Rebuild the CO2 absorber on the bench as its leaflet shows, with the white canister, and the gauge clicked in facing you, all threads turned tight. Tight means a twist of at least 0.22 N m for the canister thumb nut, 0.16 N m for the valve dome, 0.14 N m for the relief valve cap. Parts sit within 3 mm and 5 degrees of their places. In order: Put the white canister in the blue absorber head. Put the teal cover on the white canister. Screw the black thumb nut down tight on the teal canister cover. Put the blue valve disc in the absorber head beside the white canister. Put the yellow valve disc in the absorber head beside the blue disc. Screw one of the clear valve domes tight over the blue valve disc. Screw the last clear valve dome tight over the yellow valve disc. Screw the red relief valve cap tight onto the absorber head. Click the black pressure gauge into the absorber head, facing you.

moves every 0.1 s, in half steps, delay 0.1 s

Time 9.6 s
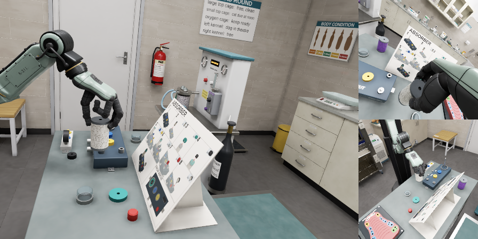C519 R448576444501600500599499512049t519521649i531588650m507589650r486551568e350571440

R479466621502476501500
R479466621502476501500
R479466621502476501500
R479466621502476501500
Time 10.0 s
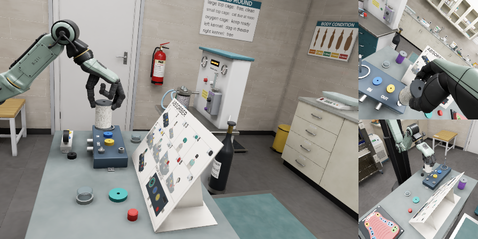C519 R442568474500600500595500531049t519521649i531588650m507589650r486551568e353569451

R479466621502476501500
R477466620502478501500
R477466620502478501500
R478468615502478501500
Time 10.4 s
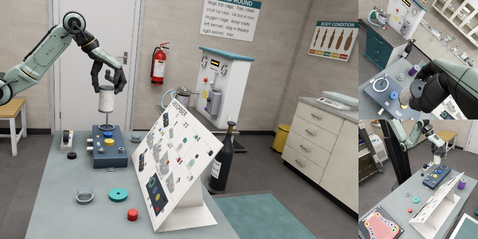C519 R437561500500600499588500547049t519521649i531588650m507589650r486551568e358566462

R481470605503478500500
R484482587503482500500
R488496568502488501500
R491512543500492500500
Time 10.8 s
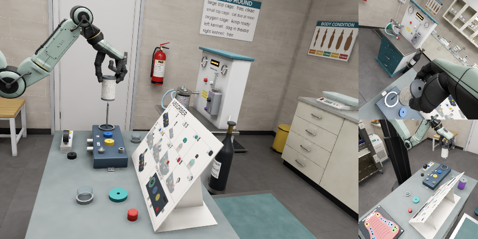C519 R434557518500600500582500557049t519521649i531588650m507589650r486551568e360563469

R496524519501496498500
R499524504
hold
R500500497
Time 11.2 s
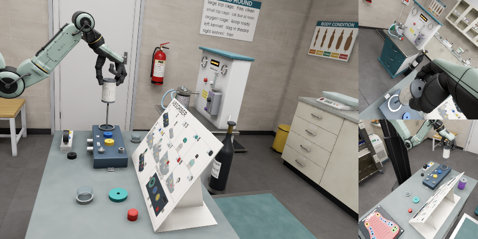C519 R433562523500600500580500560049t519521649i531588650m507589650r486551568e358564471

hold
hold
R499504502
R499510502
R497510500
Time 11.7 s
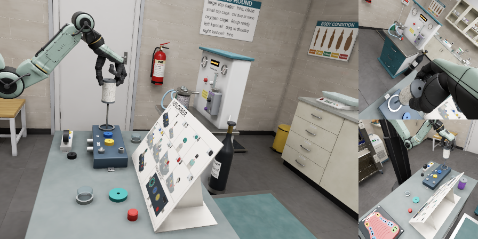C519 R433562523500600500580500559049t519521649i531588650m507589650r486551568e357564470

R498508499
hold
R500500500
hold
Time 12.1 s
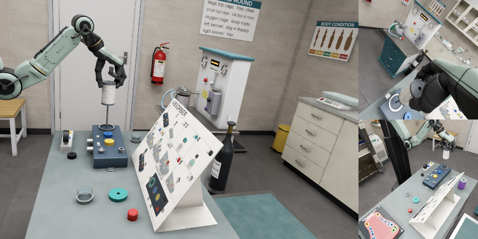C519 R433564523500600500580500559049t519521649i531588650m507589650r486551568e356565470

hold
R498510499
R498526499
R498544499
R500556500
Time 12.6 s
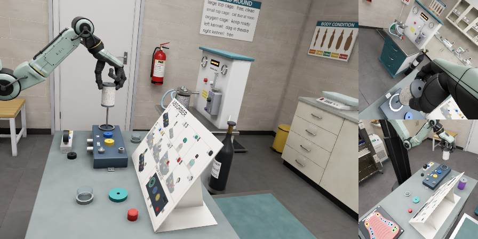C519 R433568523500600500580500559049t519521649i531588650m507589650r486551568e353566468

R500566500
R500566500
R498564499
R498560499
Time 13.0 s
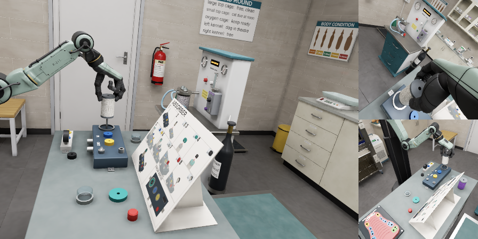C519 R433581523500600500580500560049t519521649i531588650m507589650r486551568e348569465

R500546500
R498532499
R500520500
R500516500
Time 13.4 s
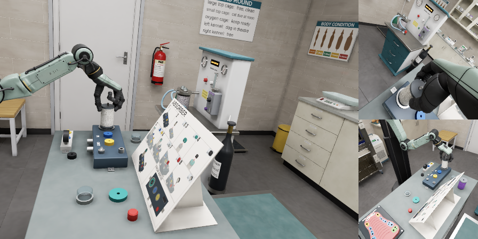C519 R433593523500600500580500560049t519521649i531588650m507589650r486551568e343572463

R500508500
hold
hold
R498502499t502519497i498490498m500491498
Rt500499500i500499500m500499500
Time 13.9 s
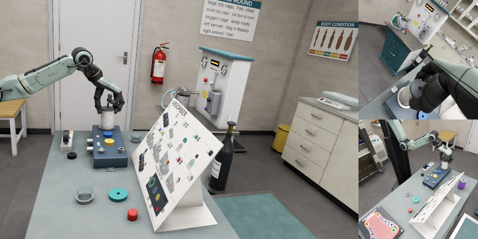C519 R433594523500600500580500559049t519521649i531588650m507589650r486551568e343572463

Ri500501500m500501500
hold
Rt500501500i500501500m500501500
Rt500499500i500501500m500501500
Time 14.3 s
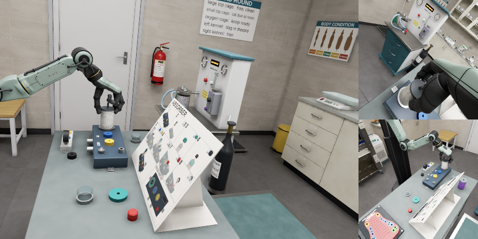C519 R433594523500600500580500559054t519518649i531590650m507591650r486551568e343572463

Rt500496500i500505500m500505500r500500501
Rt500494500i500509500m500509500r500498506
Rt501493500i500510500m500510500r500499506
Rm501506500r500499507
Rr500499506
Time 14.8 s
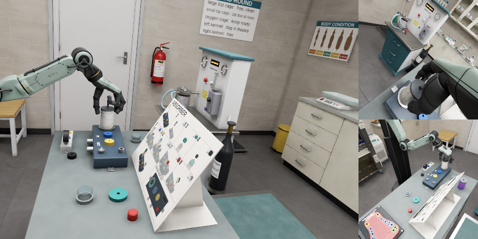C519 R433595523500600500580500559070t519511649i531600650m507600650r486549573e343572463

Rr500499505
Rt500501500
Rt500501500
R500492500
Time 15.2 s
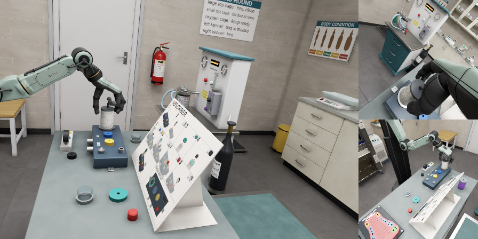C519 R433595523500600500580500559072t520510649i531601650m508601650r487548579e343572463

R500478500
R500460500
R500442500
R501438498
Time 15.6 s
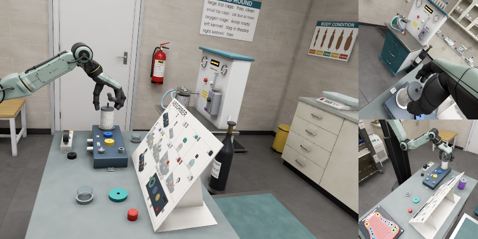C519 R433586523500600500580500559072t520511649i531601650m508601650r487548579e346571464

R501446498
R505466489i499500500
R510492475500504500500
R516510455500508500500
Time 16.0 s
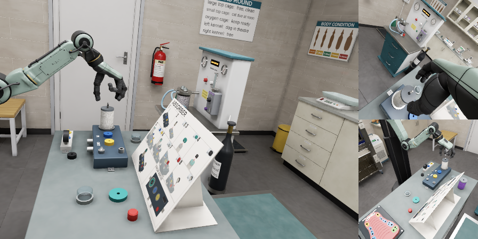C519 R434579520500600500581500558072t520511649i531601650m508601650r487548579e349569465

R522520432500512500500
R532528412500514500500
R537532398500516500500
R539534392500518500500
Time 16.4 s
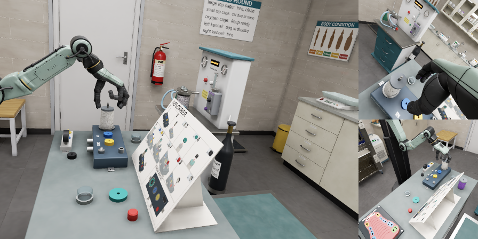C519 R441584502500600501587500550072t520511649i530601650m508601650r487548579e347571458

R539534392498518499500
R539534392498518499500
R539536392500518500500
R539534392498518499500
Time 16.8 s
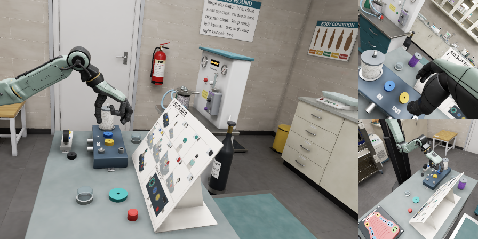C519 R448591481500600501592500539072t520511649i530601650m508601650r487548579e346572452

R540534391497518500500
R539534392498518499500
R539534392498518499500
R539534392498518499500
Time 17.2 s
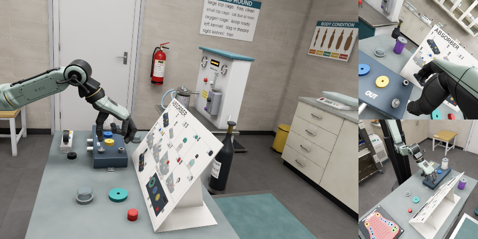C519 R457599457500600501596500526072t520511649i530601650m508601650r487548579e348572445

R540532391498518499500
R539532392498520499500
R539534395498518499500
R536530407498516499500
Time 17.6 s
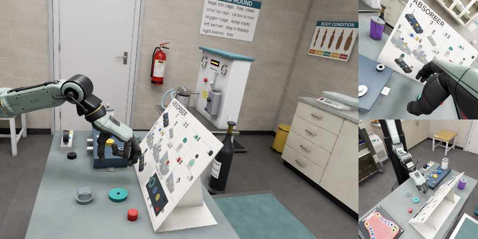C519 R466606433500600501599500512072t520511649i530601650m508601650r487548579e353569438

R528524424498514499500
R519522450498510499500
R512524474
R504520491
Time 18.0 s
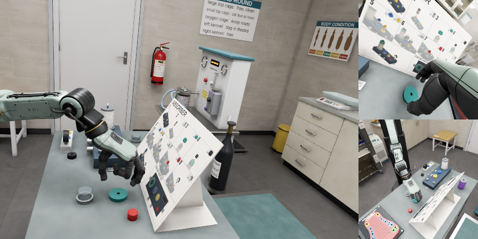C519 R471612418499600501600501504072t520511649i530601650m508601650r487548579e358566433

R501510498
hold
hold
hold
R500508500
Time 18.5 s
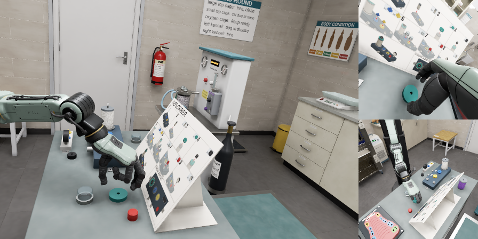C519 R471614418500600500600500504072t520511649i530601650m508601650r487548579e358566432

R500520500
R500534500500502500500
R500538500
R500534500
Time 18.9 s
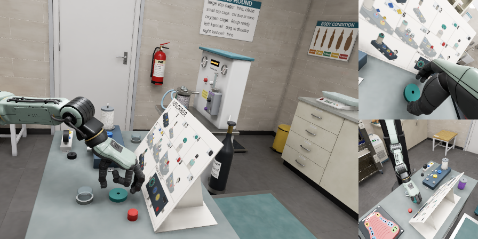C519 R471619418500600500600500503072t520511649i530601650m508601650r487548579e358566432

R500522500
R500510500
R500504500
hold
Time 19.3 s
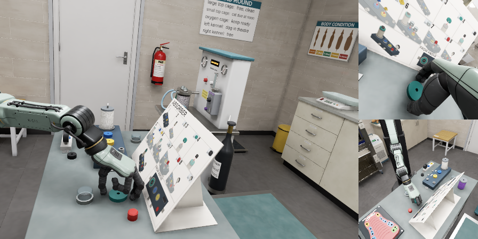C519 R472624418500600500600500503072t520511649i530601650m508601650r487548579e358566433

hold
Rt500503500i500497500m500496500
R500502500500500500500t500505500i500496500m500495500
Ri500496500
Rt500504500i500495500m500495500
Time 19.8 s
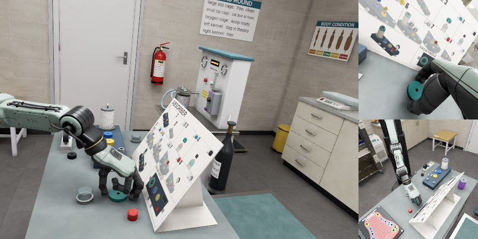C519 R472624418500600500600500503066t520513649i530598650m508598650r487548579e358566433

Rt500504500i500495500m500495500
Rt500504500i500495500m500495500
Rt500504500i500495500m500495500
Rt500504500i500495500m500495500
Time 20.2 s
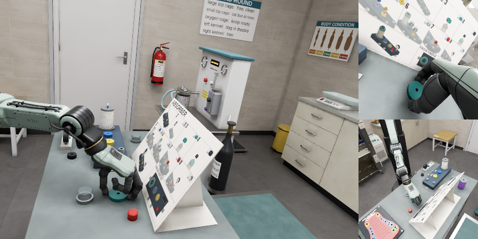C519 R472624418500600500600500503056t520517649i530593650m508591650r487548579e358566433

Rt500504500i500495500m500495500
Rt500505500i500494500m500495500
Rt499500500i500494500m499500500
Rt500504499i500498499m500498499
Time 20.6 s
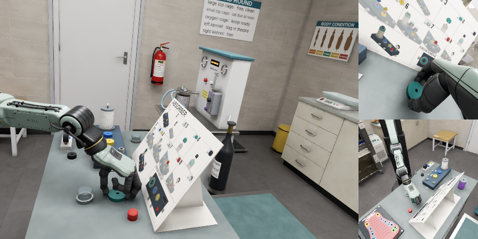C519 R472624418500600500600500503051t520518649i531588650m508587650r487548579e358566433

Rt501515498i500494499m500494498r500500498
Rt502525496i499490498m500489497r500500496
R500494500t502527495i499488498m499488497
R500482500t502527495i498486497m499486496r500500496
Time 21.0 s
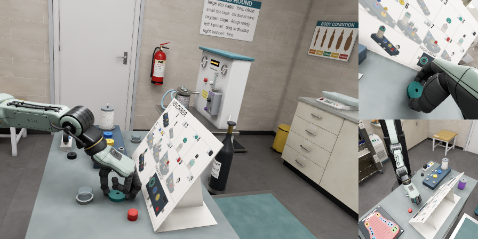C519 R472624418500600500600500503048t520521649i531587650m508587650r487548576e358566433

R497472508r500500497
R493472520500496500500m500486496r500500497
R486472539500492500500r500501497
R480468562500490500500
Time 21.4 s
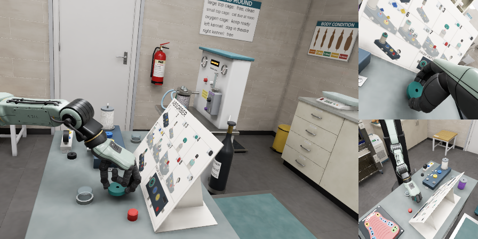C519 R470618421500600500600500505047t520521649i531587650m507586650r487548572e357567433

R471464580500488500500r500501497
R466458594500484500500
R463454602500482500500t501527494r500501498
R463454604502482501500
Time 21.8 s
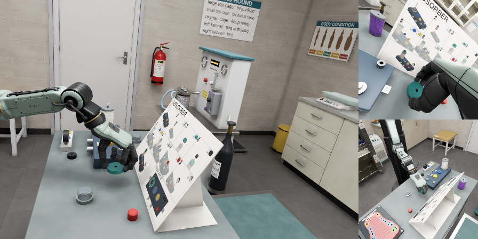C519 R463608442501600499599499517047t520520649i531587650m508586650r486550569e350571440

R463454604500482503500r500502499
R463454604500482503500
R463454604502482501500
R463454604502482501500
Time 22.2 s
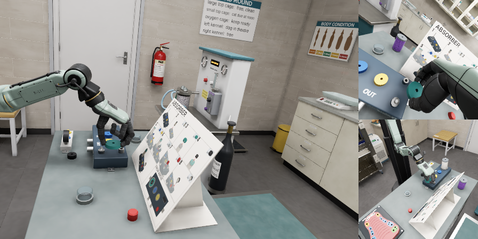C519 R454598465501600499595499530047t520521649i531587650m508586650r486552568e346572447

R463454604502482501500
R463454604502482501500
R465452606502482501500
R465452606502482501500
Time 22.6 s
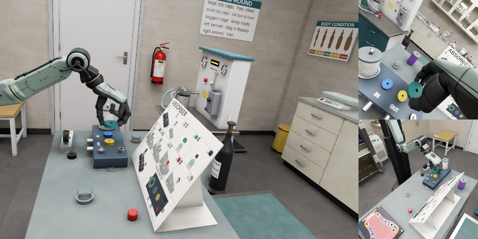C519 R446588488501600499591499542047t520521649i531587650m508586650r486552568e347572453

R463454604502482501500
R463454604502482501500
R466456597502484501500
R469462584502486501500
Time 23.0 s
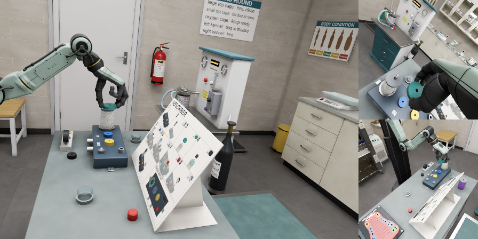C519 R438579510501600500584500553047t520521649i531587650m508586650r486552568e350570461

R475476568502488501500
R482496551502490501500
R490512535500494500500
R494524515
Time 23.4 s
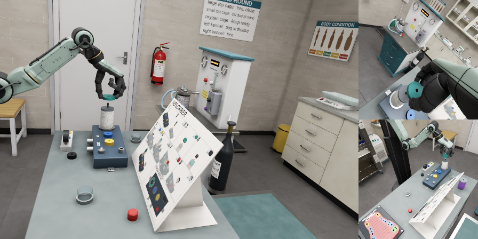C519 R434576522501600500581500559047t520521649i531587650m508586650r486552568e351568466

R498522503
R500510500
hold
hold
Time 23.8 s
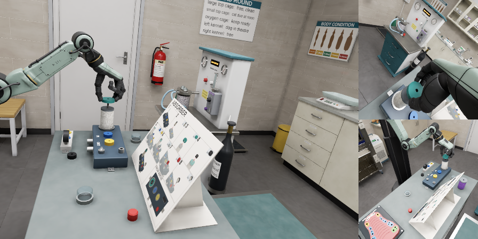C519 R433580523501600500580500560047t520521649i531587650m508586650r486552568e349569466

R500506500
R500512500
R500514500
R500510500
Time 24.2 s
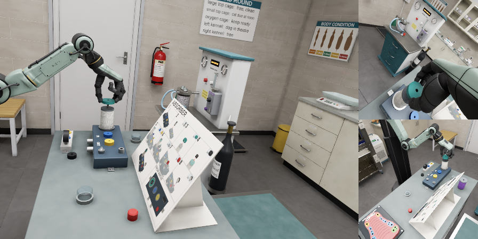C519 R434582523501600500580500560047t520521649i531587650m508586650r486552568e348569465

hold
hold
hold
R500506500
R500512500
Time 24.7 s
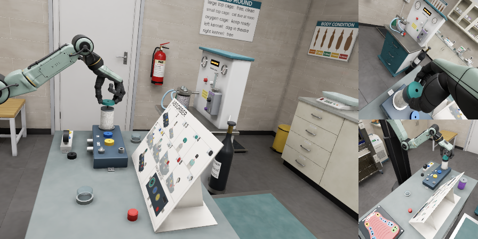C519 R434582523501600500580500560047t520521649i531587650m508586650r486552568e348570465

R498516499
R500516500
R500516500
R500514500
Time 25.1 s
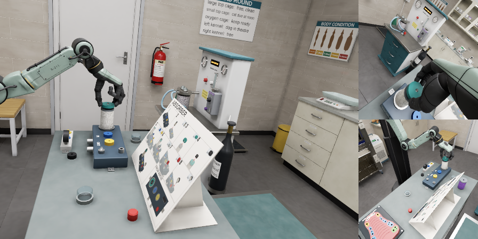C519 R434586523500600500580500560047t520521649i531587650m508586650r486552568e346570464

R500510500
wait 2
Rt500514498i499493499m500493498
Rt500499500i500499500m500499500
Ri500501500m500501500
hold
